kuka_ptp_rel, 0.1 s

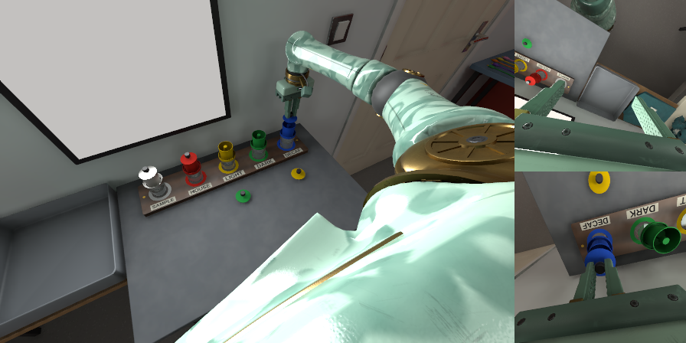R joints 57 60 -50 63 106 -107 46, 478 -544 170, 1 0 -100, 26 97 1, 16. L joints 139 34 -111 106 162 -107 98, 385 148 470, 0 0 -100, 0 100 0, 110. Torso joints 441. Base. Head -41 52. Camera 92 -50 631, 46 -41 -79, -66 -75 0

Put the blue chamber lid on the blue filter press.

R: PTP_REL {A1 -0.31, A2 -0.11, A3 0.01, A4 -0.11, A5 -0.28, A6 0.47, A7 -0.24}
R: GRIP(8.8)
